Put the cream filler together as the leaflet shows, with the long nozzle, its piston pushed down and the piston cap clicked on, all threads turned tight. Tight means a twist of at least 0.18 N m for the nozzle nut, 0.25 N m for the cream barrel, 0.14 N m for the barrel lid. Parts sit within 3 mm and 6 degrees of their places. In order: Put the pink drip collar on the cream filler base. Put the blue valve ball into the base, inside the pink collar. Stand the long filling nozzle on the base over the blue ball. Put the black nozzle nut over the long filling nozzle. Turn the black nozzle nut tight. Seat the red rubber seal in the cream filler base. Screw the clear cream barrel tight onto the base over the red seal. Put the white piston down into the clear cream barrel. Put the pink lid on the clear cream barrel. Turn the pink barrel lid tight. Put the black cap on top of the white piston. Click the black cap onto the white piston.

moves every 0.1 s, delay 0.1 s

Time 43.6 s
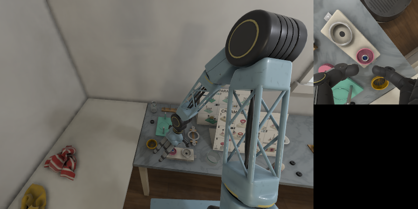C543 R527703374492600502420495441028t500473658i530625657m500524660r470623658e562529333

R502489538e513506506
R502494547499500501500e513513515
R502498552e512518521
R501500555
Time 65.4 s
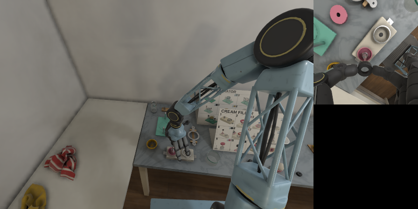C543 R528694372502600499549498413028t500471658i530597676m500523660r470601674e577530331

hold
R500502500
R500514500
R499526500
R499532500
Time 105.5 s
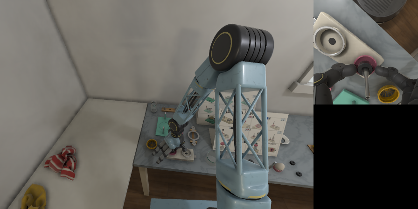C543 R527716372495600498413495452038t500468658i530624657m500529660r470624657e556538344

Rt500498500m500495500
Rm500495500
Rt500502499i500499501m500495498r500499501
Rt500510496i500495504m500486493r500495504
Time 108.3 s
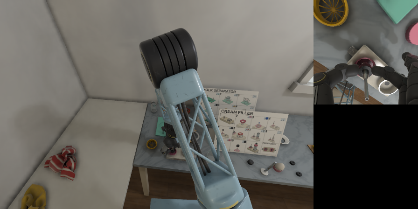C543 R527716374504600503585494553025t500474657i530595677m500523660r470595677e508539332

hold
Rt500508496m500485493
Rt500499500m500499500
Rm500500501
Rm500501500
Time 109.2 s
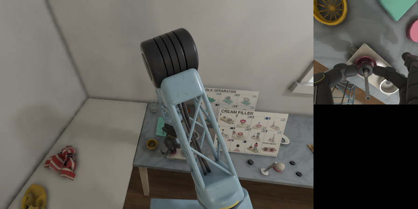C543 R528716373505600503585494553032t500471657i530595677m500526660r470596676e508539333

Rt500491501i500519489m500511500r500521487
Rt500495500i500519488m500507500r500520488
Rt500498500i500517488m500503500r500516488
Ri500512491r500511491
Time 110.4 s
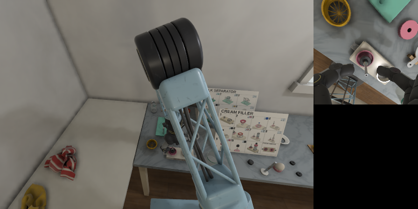C543 R528701373504600504585495552048t500463658i530625657m500535660r470624657e507529319

R497464511499494499500
R493474521499489499500
R490486533499484500500
R485497543499478500500
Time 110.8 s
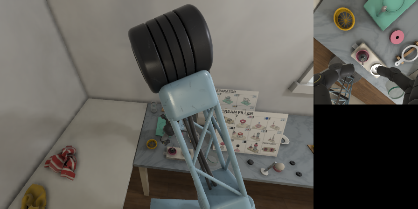C543 R525689381504600503576495565048t500463658i530625657m500535660r470624657e507526313

R485504550500474500500
R486507552500472500500
R490508554500471500500
R493509555500470501500
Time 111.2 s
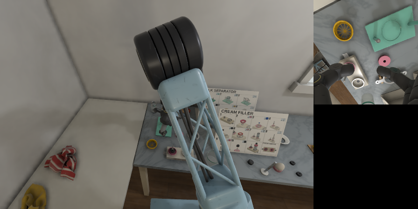C543 R519691402504600503545495589048t500463658i530625657m500535660r470624657e507534326

R498510555500468501500e513523537
R503510555501467501500
R508510553501466501500
R515510553501465501500
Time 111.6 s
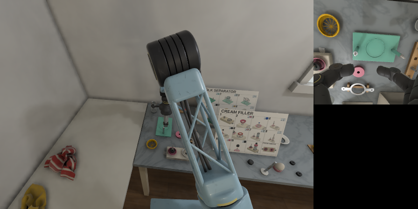C543 R520695425502600504498496600048t500463658i530625657m500535660r470624657e514544341

R522510551501465500500
R527510549501465500500
R531510545501466501500
R536510542501467501500
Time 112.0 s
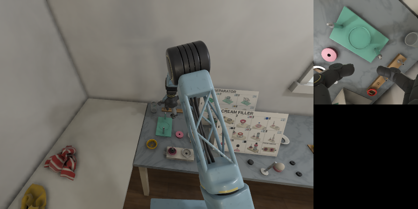C543 R529699444501600504454497589048t500463658i530625657m500535660r470624657e525552352

R540509539501468500500
R542509535501468500500
R545509532501470501500e540524519
R548508529501472501500e540524517
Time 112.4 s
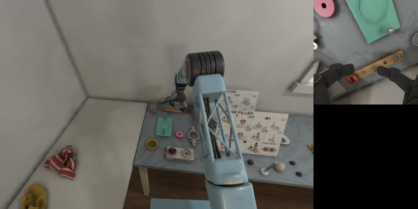C543 R548703461498600504415497553048t500463658i530625657m500535660r470624657e546565365

R546509526501474500500
R543511522501476500500
R535512517501481500500
R526511512501487500500
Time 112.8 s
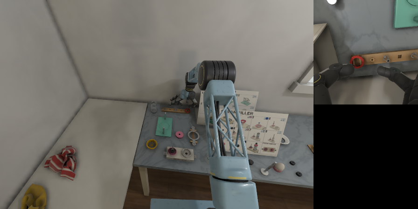C543 R566708471497600503402497521048t500463658i530625657m500535660r470624657e561576371

R515509507501492500500
R507506503501496500500
R502503501
hold
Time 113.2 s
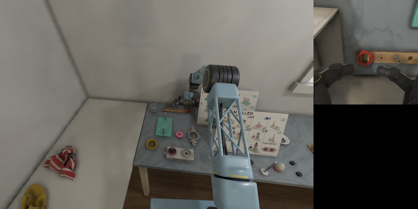C543 R570710473497600504401496513048t500463658i530625657m500535660r470624657e565579372

hold
hold
R499509500
R498519500
R499525500
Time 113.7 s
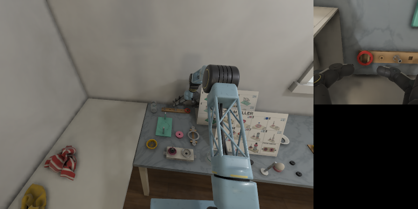C543 R570713473497600504401496513048t500463658i530625657m500535660r470624657e565582374

R500522500
R500516499
R500512499
R500507500
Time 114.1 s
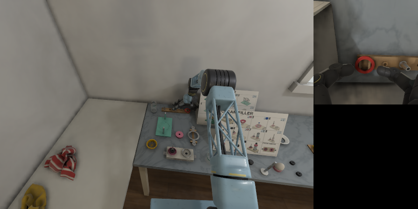C543 R570721473497600504401496513048t500463658i530625657m500535660r470624657e565586375

R500504500
hold
hold
hold
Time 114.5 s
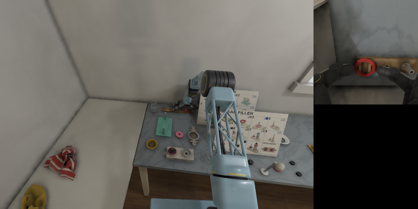C543 R570723473497600504401496513048t500463658i530625657m500535660r470624657e565587375

Rt500503500m500496500
Rt500507500m500493500
Rt500510500m500490500
Rt500510500m500489500
Rt500501500i500499501m500500499r500499501
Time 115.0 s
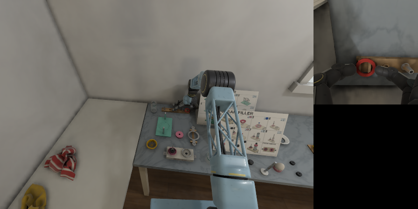C543 R570723473497600504401496513037t500469658i530625657m500529660r470624657e565587376

Ri500498502m500502499r500498502
Ri500497502r500497502
R501500500t500501499i500498501m500499500
R500499500i500499501
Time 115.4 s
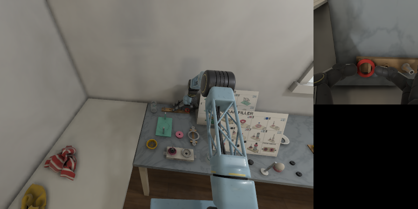C543 R570723473497600504401496513037t500469658i530622659m500529660r470622660e565587375

Ri500499501r500499501
R499496500
R500492500t500501500
R500487500
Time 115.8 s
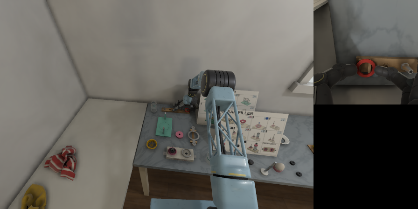C543 R570722472497600504401496513036t500469658i530620661m500529660r470621660e565587375

R500484500
R500483500
R500484500
R500488500
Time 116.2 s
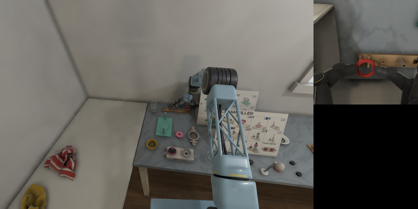C543 R570716473497600504401496513037t500469658i530620661m500529660r470620661e565583374

hold
hold
hold
hold
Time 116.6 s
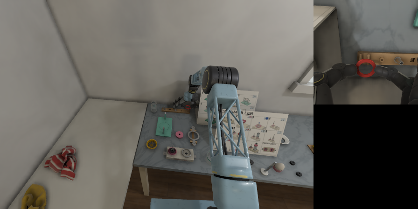C543 R570713473497600504401496513037t500469658i530620661m500529660r470620661e565581373

R499498500
R496495499
R491489497
R485482494500499500500
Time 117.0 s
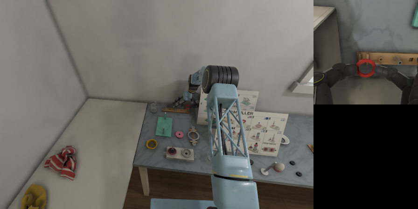C543 R568711472497600504401496513037t500469658i530620661m500530661r470620661e564579372

R480474488499497500500
R478468481499495500500
R480468470499493500500e490460478
R484473461499490500500e493457474
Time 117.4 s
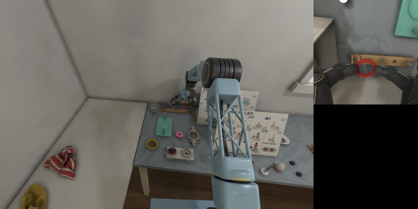C543 R560701466497600504400496508037t500469658i530620661m500530661r470620661e561570368

R488480453499488500500
R492487448499487500500
R494492445498486500500
R494495444498486501500
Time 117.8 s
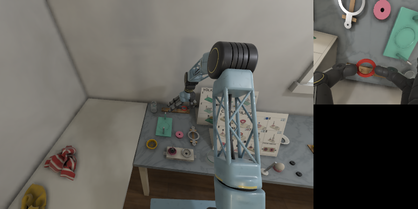C543 R555693443496600503401497487037t500469658i530620661m500530661r470620661e560549354

R497497444498486501500
R498498444498486500500
R498498444498486500500
R497499443498486500500e502477474
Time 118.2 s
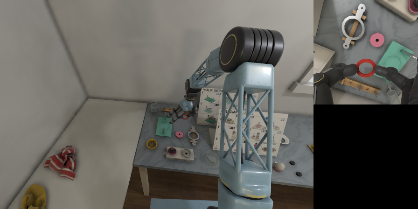C543 R553692422496600501405497470037t500469658i530620661m500530661r470620661e562539345

R498499443498486500500
R498499444499486500500
R499501444499487500500
R499503444498487500500
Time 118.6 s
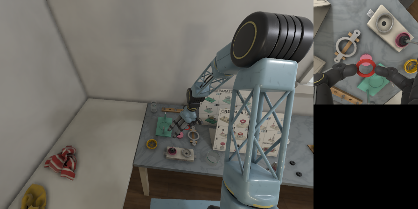C543 R552692395497600499414497449037t500469658i530620661m500530661r470620661e564528331

R498507446498488500500
R498512451498490500500
R498520459499492500500
R498526470499494500500
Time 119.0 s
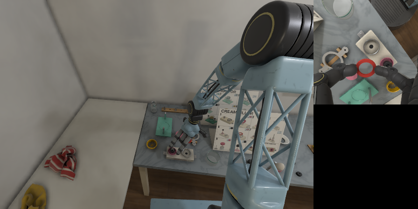C543 R551697375497600498423496436037t500469658i530620661m500530661r470620661e564525326

R499527482
R500524491499499500500
R500516496
R499509499
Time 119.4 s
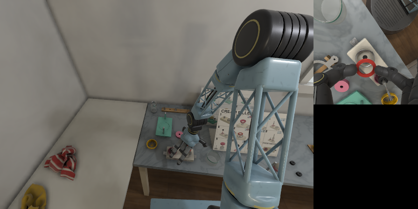C543 R551707369497600497425496434037t500469658i530620661m500530661r470620661e564528332

hold
hold
hold
hold
R501511500502500501500
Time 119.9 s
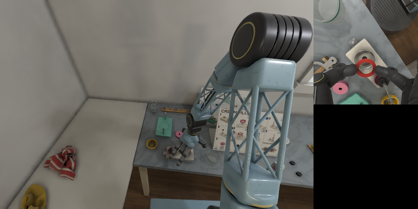C543 R551708369497600497425496434037t500469658i530620661m500530661r470620661e563530334

R502521499504500501500
R502522499503500501500
R501514499
R501507499
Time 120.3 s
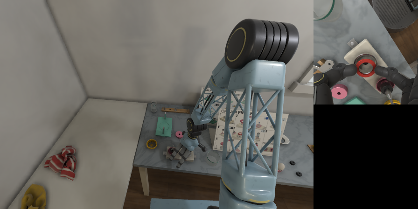C543 R551716369496600500425497434037t500469658i530620661m500530661r470620661e563535340

R501503500
R500501500
hold
hold
hold
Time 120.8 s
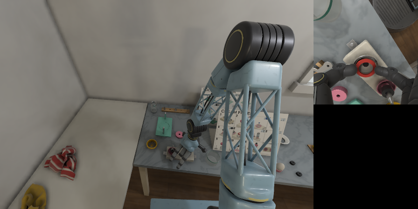C543 R551716369496600500425497434037t500469658i530620661m500530661r470620661e563535341

Rt500501500m500499500
Rt500499500m500499500
Rm500501500
hold
Rt500498500m500502500
Rt500498500m500502500
Rt500495500m500504500
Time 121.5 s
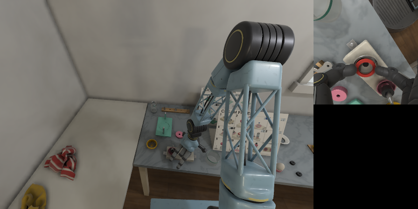C543 R551716369496600500425497434039t500468658i530620661m500531661r470620661e563535341

Rt500495500
Rt500495500
Rt500496500
R500498500
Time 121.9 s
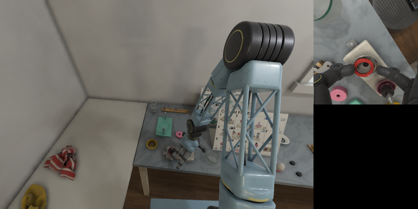C543 R551716369496600500425497434047t500464658i530620661m500534661r470620661e563535341

R500493500
R500486500
R500480500t500501500
R500483500e500487484
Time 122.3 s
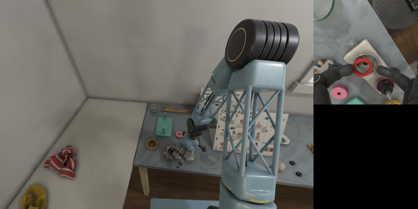C543 R551712369496600500425497434050t500461658i530620661m500534661r470620661e564532336

R500491500
Rt500502500
hold
Rt500502500
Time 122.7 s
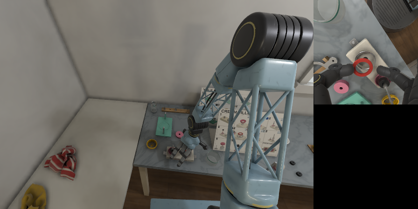C543 R551709369496600500425497434049t500463658i530620661m500534661r470620661e564530334

R500500500t500499503i500499501m500503502r500499501
Rt500488512i500492506m500514511r500492506
R500500500t500468519i500481512m500535518r500481512
Rt500452516i500475515m500542516r500475515
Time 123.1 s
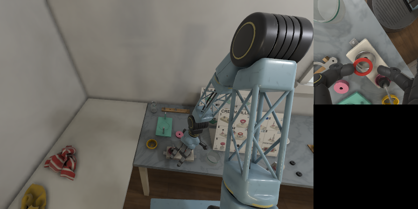C543 R551709369496600500425497434062t500457665i530616664m500543668r470616664e564530334

Rt500459508i500478512m500536507r500478512
Rt500473500
Rt500487497m500512498
hold
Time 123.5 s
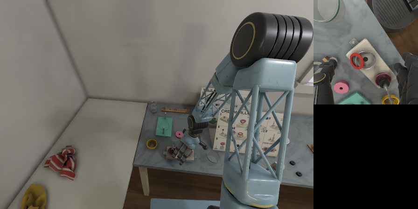C543 R551709369496600500425497434151t500411677i530592678m500585679r470592678e564530334

Rr500499500
R499500499
R498499499
R494498496499500501500
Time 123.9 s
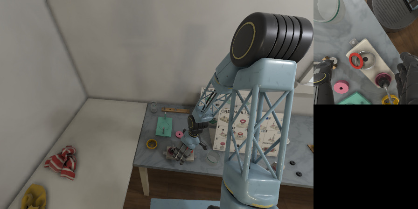C543 R551709369496600500425497434152t500407676i530591678m500590678r470590678e563530334

R488496492498500502500
R482493487497500502500
R475491483496500503500
R471492481495501504500
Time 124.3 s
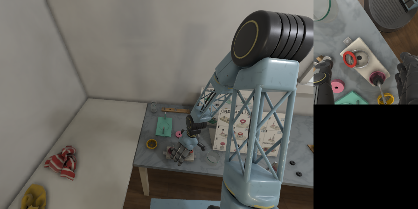C543 R545707365494600497425493434152t500407676i530591678m500590678r470590678e563528331

R472495482495501504500
R478498485495501503500
R485502489497500502500
R492504494498500502500
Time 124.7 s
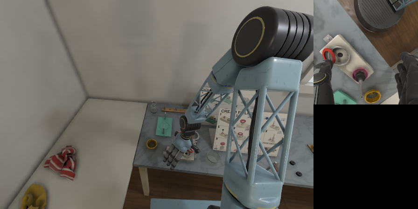C543 R534705358489599491425486436152t500407676i530591678m500590678r470591678e563528331

R496504497
R498506500
R498511501
R498514502
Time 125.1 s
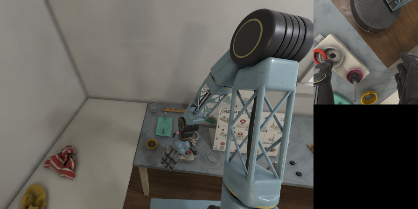C543 R533707357488599490425484436152t500407676i530591678m500590678r470591678e563529333

R499514502
R499511502
R498508502
R499505502
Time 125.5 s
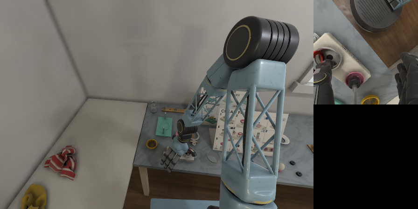C543 R532713358488599490425484436152t500408676i530591678m500590678r470590678e561534339

hold
R501499499
R503492496
R508490491
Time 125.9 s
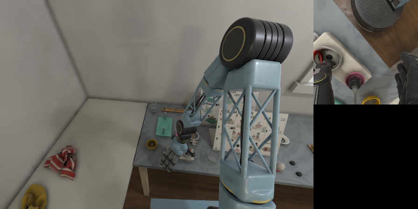C543 R532712357489599490425485436152t500408676i530591678m500590678r470590678e561533337

R513493486
R512500487
R507506491
R504509494
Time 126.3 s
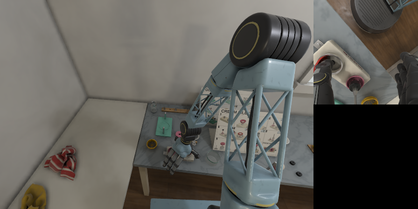C543 R536710353488599491426485435152t500407676i530591678m500590678r470590678e564531335

R504511495
R503507497
R501500500
R498491504
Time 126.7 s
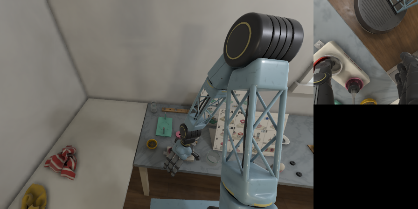C543 R536711353491599493426488433152t500407676i530591678m500590678r470591678e561530335

R496482507
R495477506e507487482
R496478503
R498485501
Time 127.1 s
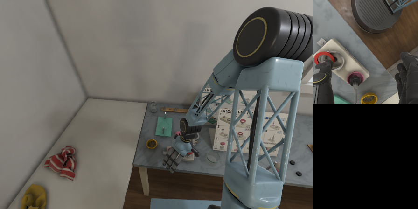C543 R534704355488599490425485436152t500407676i530591678m500590678r470591678e564526328

R500493500
hold
hold
hold
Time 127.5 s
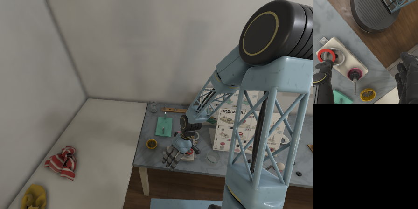C543 R534701355488599490425484436152t500407676i530591678m500590678r470591678e564525326

hold
R497511497
R494521494
R494523494
